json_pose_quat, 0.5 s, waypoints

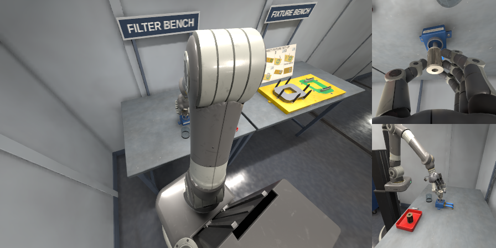R 510 -228 984, 36 -18 -91, 45 89 0, 35, tips 0 -28 176, 30 24 178, 0 30 179, -30 24 178. Camera 3 114 1569, 53 -35 -77, -56 -83 0
{"arm": {"position": [0.510, -0.228, 0.984], "rotation": [0.203, 0.224, 0.952, -0.047], "gripper": 0.035, "thumb": [0.000, -0.028, 0.176], "index": [0.030, 0.024, 0.178], "middle": [0.000, 0.030, 0.179], "ring": [-0.030, 0.024, 0.178]}}

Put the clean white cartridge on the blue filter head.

{"arm": {"position": [0.510, -0.227, 0.968], "rotation": [0.203, 0.224, 0.952, -0.048], "gripper": 0.020, "thumb": [0.000, -0.024, 0.174], "index": [0.030, 0.025, 0.178], "middle": [0.000, 0.022, 0.177]}}
